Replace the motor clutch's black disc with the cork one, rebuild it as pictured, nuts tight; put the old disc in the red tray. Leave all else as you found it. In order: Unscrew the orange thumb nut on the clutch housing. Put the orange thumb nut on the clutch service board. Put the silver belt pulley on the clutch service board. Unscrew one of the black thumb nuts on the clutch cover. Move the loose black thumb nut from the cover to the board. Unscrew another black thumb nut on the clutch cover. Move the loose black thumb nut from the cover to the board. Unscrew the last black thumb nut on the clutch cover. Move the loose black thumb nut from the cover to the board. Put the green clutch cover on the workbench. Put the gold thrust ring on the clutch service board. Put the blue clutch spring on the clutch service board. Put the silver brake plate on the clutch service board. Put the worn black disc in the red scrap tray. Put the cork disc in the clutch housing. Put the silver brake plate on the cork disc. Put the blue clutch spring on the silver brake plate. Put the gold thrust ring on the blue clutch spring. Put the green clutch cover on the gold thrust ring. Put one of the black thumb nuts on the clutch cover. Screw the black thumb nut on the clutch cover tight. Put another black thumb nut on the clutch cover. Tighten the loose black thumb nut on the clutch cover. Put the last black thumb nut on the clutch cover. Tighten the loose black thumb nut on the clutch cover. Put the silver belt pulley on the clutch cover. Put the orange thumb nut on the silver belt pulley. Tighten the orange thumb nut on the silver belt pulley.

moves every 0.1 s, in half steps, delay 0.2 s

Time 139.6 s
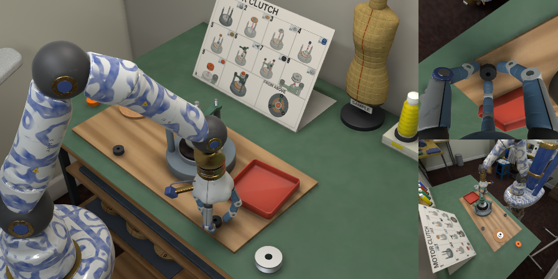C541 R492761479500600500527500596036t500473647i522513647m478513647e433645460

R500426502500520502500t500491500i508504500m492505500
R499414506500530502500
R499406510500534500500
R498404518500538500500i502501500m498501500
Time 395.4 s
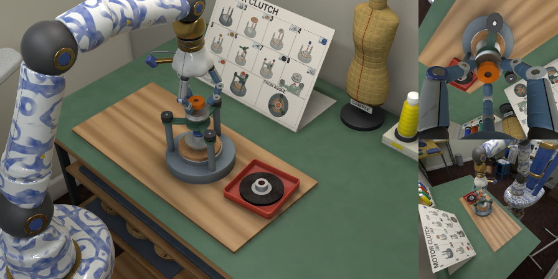C541 R484720533500600500517500599048t500468647i528516647m472516647e426645477

R500498500498392500500
R500498500500392500500
R500500498500392500500
R500500500500394500500
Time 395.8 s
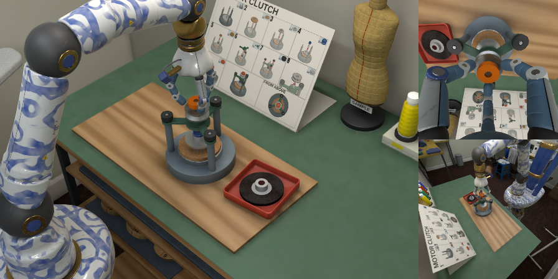C541 R484720533500600500447500585048t500468647i528516647m472516647e428645475

R500500500500392500500
R500498500500392500500
R500498500500392500500t500503500i497499500m503499500e513502487
R500500500500392500500t500505500i495498500m505498500
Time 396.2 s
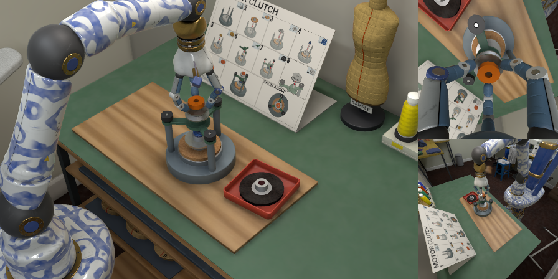C541 R484720533500600500402500519048t500468647i528516647m472516647e429646474

R500500498500400500500t500505500
R500500500500438500500t500505500i496497500m504497500
Rt500505500i496497500m504497500
Rt500505500i496497500m504497500
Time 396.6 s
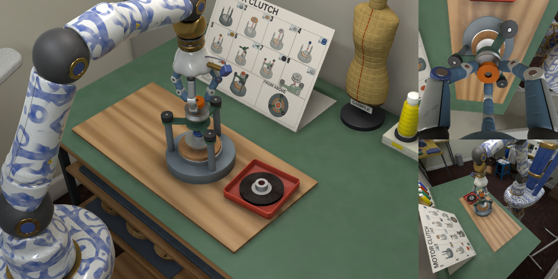C541 R484720533500600499412500452037t500474647i523513647m477514647e432646472

Rt500502499i498499499m503498499
Rt500505498i493496497m508496497
Rt500509496i489494495m512493495
Rm511494495
Rt500507497i492495496m509495496
R500498500500524500500
R500498500500568500500
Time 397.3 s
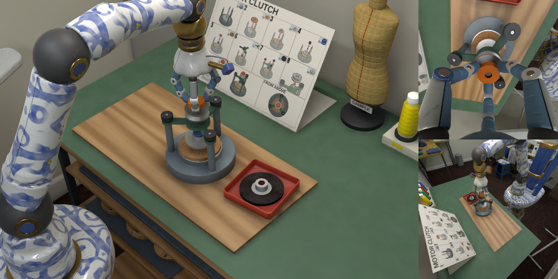C541 R484720533500600499412500452034t500476646i521512646m478513647e432646472

R500500500500598500500i491496497
R500498500500608500500
R500498500500608500500t500508497i488495496m509492496
R500500500500608500500t500509497i487494495m510492495
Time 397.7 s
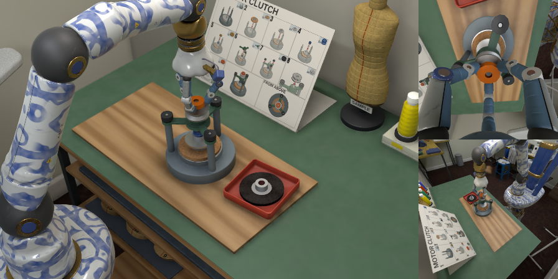C541 R484720533500600500401500516034t500476646i522512646m479514646e430646473

R500498500500610500500i486494494m510491494
R500498500500610500500m511491495
R500500500500608500500t500509496m510492495
R500498500500608500500
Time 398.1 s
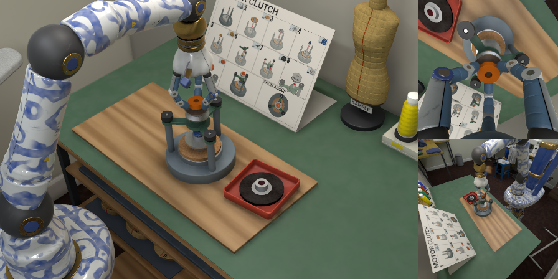C541 R484720533500600500445500584033t500476646i522512646m479513646e428645475

R500498500500608500500
R502500500500610500500
R502498500500608500500
R500498500500608500500
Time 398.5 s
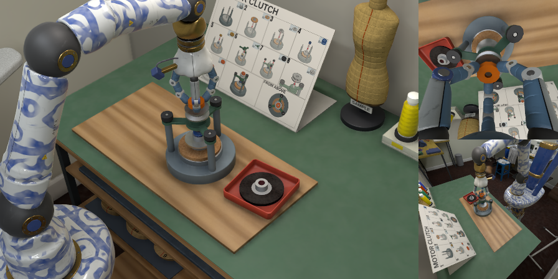C541 R484720533500600500515500599033t500476646i522512646m479513646e427645476

R500498500500608500500
R502498500500608500500
R502498498500610500500
R500498498500608500500i487496495
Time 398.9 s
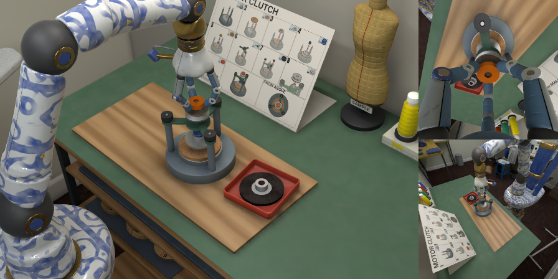C541 R484720533500600500588500547033t500475646i521511646m478512646e425645478

R500498498500608500500
R500498500500608500500
R500500500500610500500
R500498498500610500500
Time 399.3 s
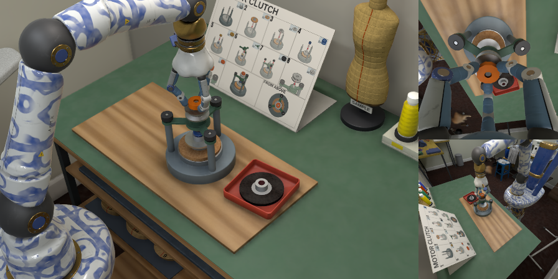C541 R484720533500600500597500476033t500475646i521512646m478512646e424645480

R500498498500608500500
R500498498498608500500
R500498500498608500500
R500498500500608500500
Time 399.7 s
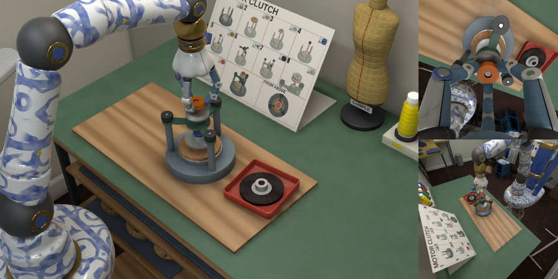C541 R484720533500600500547500412033t500475646i521512646m478512646e422645481

R500498498500608498500t500505499i494497498m506496498
R500498500500608500500t500499500i500499500m501500500
R500498500500582500500t500499500i501500500m499500500
Rt500498500i501501500m499500500
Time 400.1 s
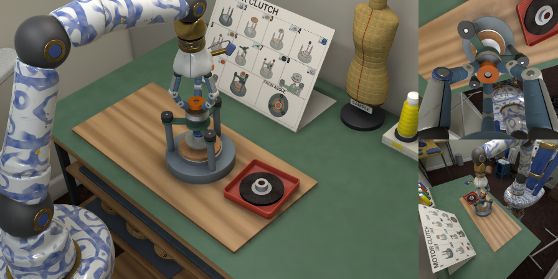C541 R484720533500600500467500406034t500475646i521512646m478512646e421645483

R500500500500482500500t500498500i501502500m498500500
R500500500500432500500t500497500i502502500m498501500
R500500500500402500500t500496500i504503500m496502500
R500500500500392500500t500496500i504502500
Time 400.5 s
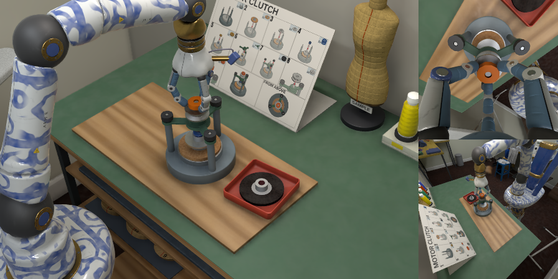C541 R484720533500600500457500410039t500473647i523513647m476513647e421645483

R500500500500392500500
R500500498500392500500m499501500
R500498500500392500500
R500498500500392500500
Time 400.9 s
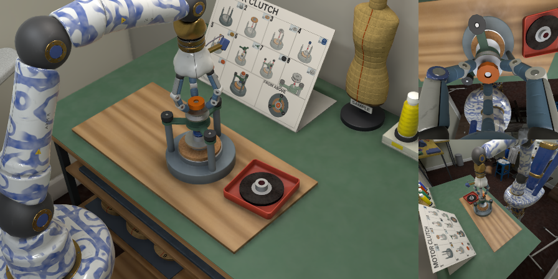C541 R484720533500600500545500411047t500468647i527516647m472515647e422645481

R500500500500392500500
R500500500500392500500
R500500500500392500500
R500500498500392500500
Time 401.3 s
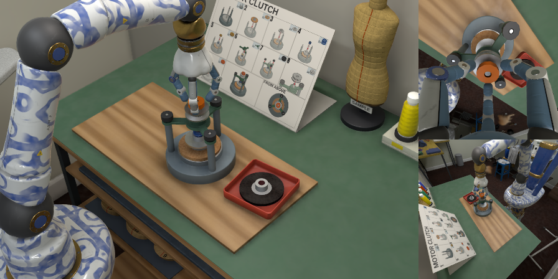C541 R484720533500600500593500464048t500468647i527516647m472516647e424645480

R500500500500392502500
R500500500500392502500
R500500500500392500500
R500498500500392500500
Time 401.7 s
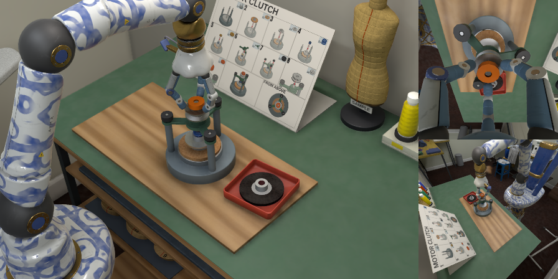C541 R484720533500600500589500545048t500468647i527516647m472516647e425645478

R500500500500392500500
R500500500500392500500
R500498500500392500500
R500500500500392500500
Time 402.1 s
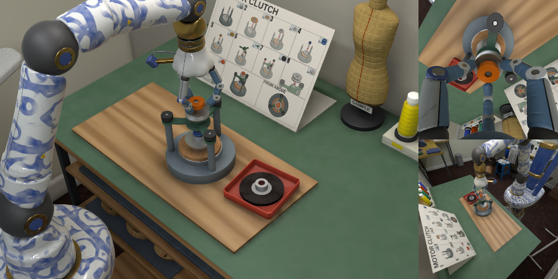C541 R484720533500600500528500596048t500468647i527516647m472516647e426645477

R500500500500394500500
R500500500500392500500
R500500500500392500500
R500500500500392500500
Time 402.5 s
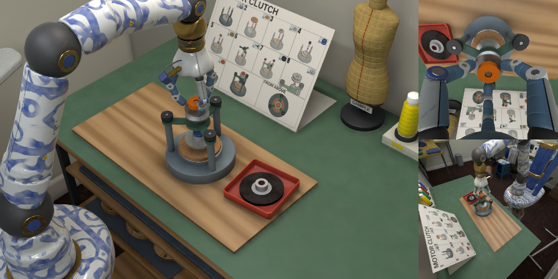C541 R484720533500600500448500585048t500468647i527516647m472516647e428645475

R500498500500392500500
R500498498500392500500e513502487
R500500498500392500500t500505500i495497500m505497500
R500500500500392500500
